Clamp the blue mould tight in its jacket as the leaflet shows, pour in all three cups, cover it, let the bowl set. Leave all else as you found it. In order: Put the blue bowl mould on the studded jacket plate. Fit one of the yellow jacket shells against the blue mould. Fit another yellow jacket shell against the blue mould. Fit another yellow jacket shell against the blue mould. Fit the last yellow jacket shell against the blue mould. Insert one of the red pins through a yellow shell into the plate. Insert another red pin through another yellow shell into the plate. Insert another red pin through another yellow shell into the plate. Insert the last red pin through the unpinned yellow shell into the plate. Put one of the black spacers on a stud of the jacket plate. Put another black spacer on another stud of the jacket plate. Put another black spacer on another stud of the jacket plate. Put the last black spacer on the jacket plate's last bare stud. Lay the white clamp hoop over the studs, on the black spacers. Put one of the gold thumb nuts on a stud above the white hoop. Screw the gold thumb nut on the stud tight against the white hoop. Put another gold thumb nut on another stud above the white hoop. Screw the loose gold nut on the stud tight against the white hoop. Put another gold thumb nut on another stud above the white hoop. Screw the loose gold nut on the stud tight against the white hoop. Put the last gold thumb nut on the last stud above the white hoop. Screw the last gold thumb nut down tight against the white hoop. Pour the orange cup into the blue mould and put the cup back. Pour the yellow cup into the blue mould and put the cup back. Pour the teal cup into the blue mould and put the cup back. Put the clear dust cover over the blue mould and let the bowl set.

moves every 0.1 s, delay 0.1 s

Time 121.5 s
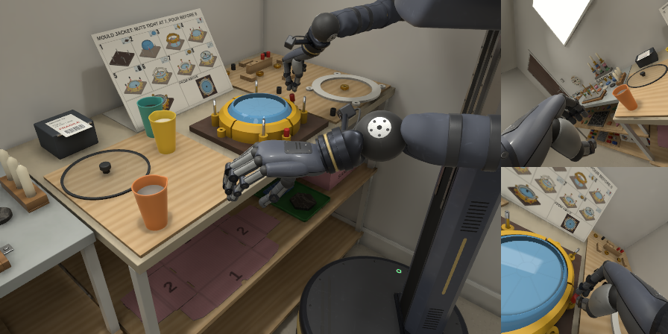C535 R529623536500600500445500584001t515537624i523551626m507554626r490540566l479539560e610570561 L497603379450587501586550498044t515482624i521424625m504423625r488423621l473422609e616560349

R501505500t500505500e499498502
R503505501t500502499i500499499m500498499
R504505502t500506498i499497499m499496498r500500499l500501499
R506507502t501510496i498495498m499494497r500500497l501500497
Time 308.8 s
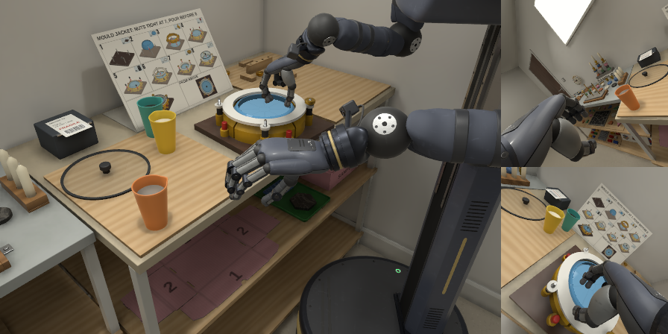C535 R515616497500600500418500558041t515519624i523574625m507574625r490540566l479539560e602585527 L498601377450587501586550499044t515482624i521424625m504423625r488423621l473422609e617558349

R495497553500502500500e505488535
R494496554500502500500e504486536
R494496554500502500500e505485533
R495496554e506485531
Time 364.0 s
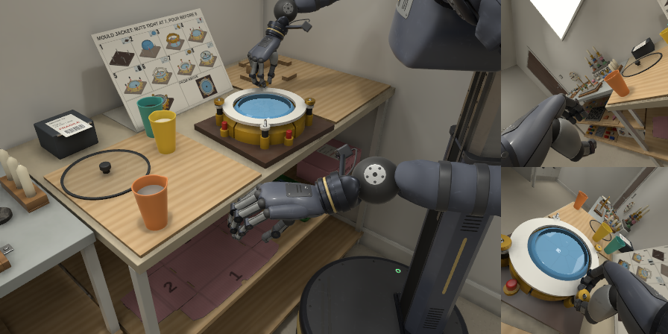C535 R509625550501600499428500430017t517530624i523559624m504564625r490543556l478542551e596551589 L498622377450586501586550499044t515482624i521424625m504423625r488423621l473422609e617579349

R496499505501507501500t503535483m501480490
R499500507501507499500t494516492i499485494m501482492
R503501505501508499500t494517492i498485494m500487495
R505502504501512499500m498488495
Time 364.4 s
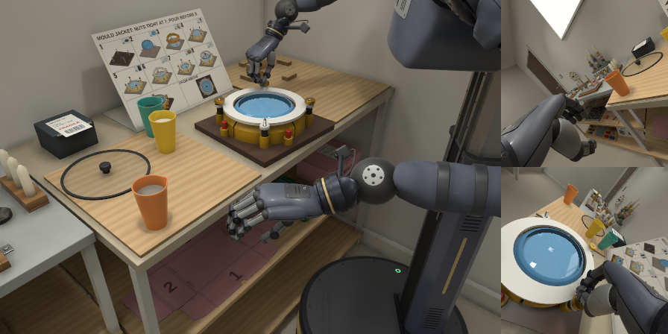C535 R506625550499600499420499440000t526550616i523555623m507553621r490543556l478542551e596550589 L497622377450587501587550499044t515482624i521424625m504423625r488423621l473422609e617578349

R506503503501513499500t495516491
Rt495517490i498481492m498486493
Rt495514492m501487494r500500501
Rt496515492
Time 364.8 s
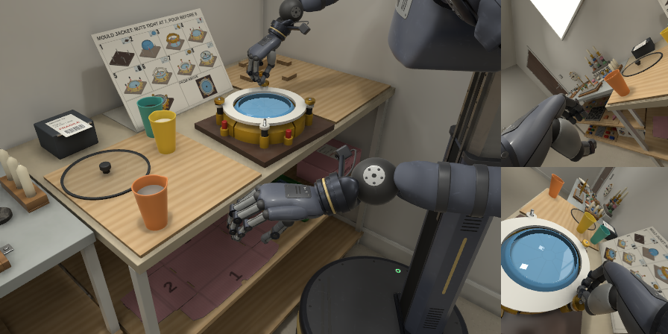C535 R506624550498600500412498452000t524552617i519557624m504553623r490543556l478542551e597548589 L498622377450587501587550499044t515482624i521424625m504423625r488423621l473422609e617578349

R506505503t496512494i503484494m499489495r499501499l500501499
Rt495505497i503490497m498492497r499501498l500501498
R501500500500500500500t494497500i503494498m498496498
R501500500t493488503i502497500m499499500r500501498l500501498
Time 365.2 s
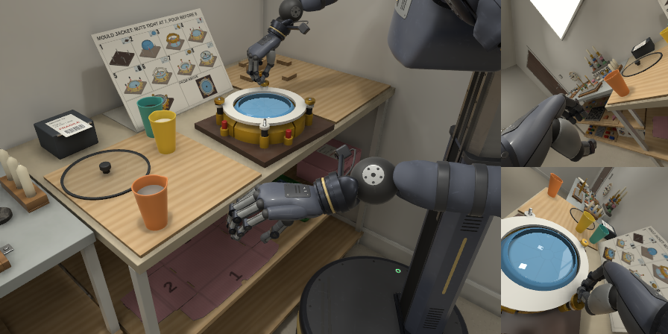C535 R506624550498600500412498452000t523551618i521556625m507554623r490543555l478543550e597548589 L497622377450587501587550499044t515482624i521424625m504423625r488423621l473422609e617579349

Rt493485504i502500500m500502501r500501500l500500501
Rr500499502l501498503
Rt497492503i500501500r500498504l501498504
Rt498500501i499497499m500498499r500498505l501498504
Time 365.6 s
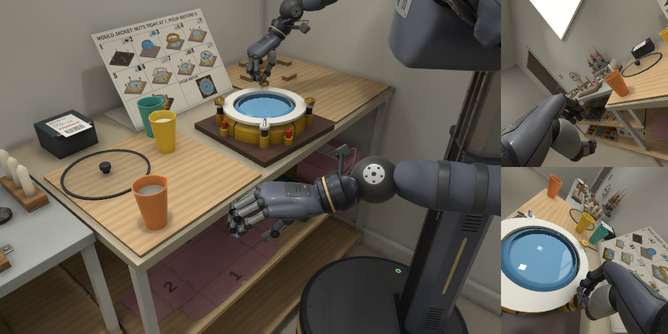C535 R506623550498600499412498453000t518542620i523556626m506554624r490544555l478542550e597548589 L498622378450586501586550499044t515482624i521424625m504423625r488423621l473422609e617579349

Rt499502500i499495498m500497498l501499503
Rt499504499m500497498r500499503l501499502
Rt499504499i500496498m500497499
Rt499505499
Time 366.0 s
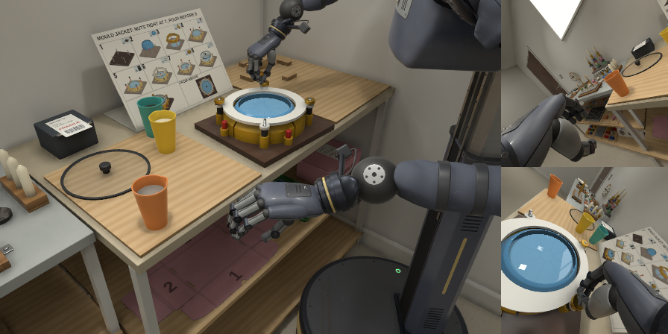C535 R506623550498600499412498453000t517543620i522553624m506553623r490541560l479540554e597548589 L498622378450586501586550499044t515482624i521424625m504423625r488423621l473422609e617578349

R500500502501500499500t500506499i499495499m500496499
R501498502501501497500i499495498m500496498
R502496502t499499500i500500499m500502499l500500501
R503495502t499485503i501512501m500514502r500500502l500500503
